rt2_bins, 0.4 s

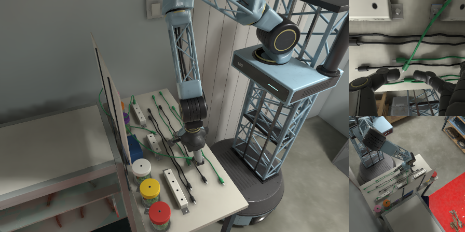R 532 138 880, -10 -5 -99, -14 -99 6, 29, tips 0 -27 158, 30 124 157, 0 25 160, -30 125 157. Camera 910 665 1678, -36 -65 -67, -88 47 1

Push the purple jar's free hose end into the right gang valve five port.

0 133 127 116 129 130 149 206 128 128 128 128 128 128 128 128 128 128 128 128
